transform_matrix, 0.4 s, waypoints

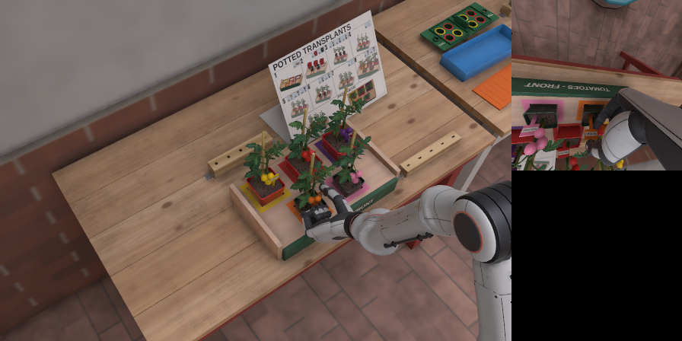R 700 16 922, 98 -8 -20, -14 44 -88, 13, tips 21 42 177, 22 89 178, 9 62 95, -14 59 85, -30 57 78. Base. Camera 56 461 2119, 54 -21 -82, -37 -93 0
matrix: -0.161 -0.144 0.976 0.700 -0.892 0.444 -0.082 0.016 -0.422 -0.884 -0.200 0.922; gripper: 0.013; thumb: 0.021 0.042 0.177; index: 0.022 0.089 0.178; middle: 0.009 0.062 0.095; ring: -0.014 0.059 0.085; little: -0.030 0.057 0.078
base: 0.000 0.000 0.000

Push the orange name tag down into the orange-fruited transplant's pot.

matrix: -0.219 -0.260 0.941 0.698 -0.868 0.492 -0.066 0.013 -0.446 -0.831 -0.333 0.922; gripper: 0.015; thumb: 0.021 0.040 0.177; index: 0.022 0.091 0.178; middle: 0.009 0.062 0.098; ring: -0.014 0.059 0.088; little: -0.030 0.057 0.080
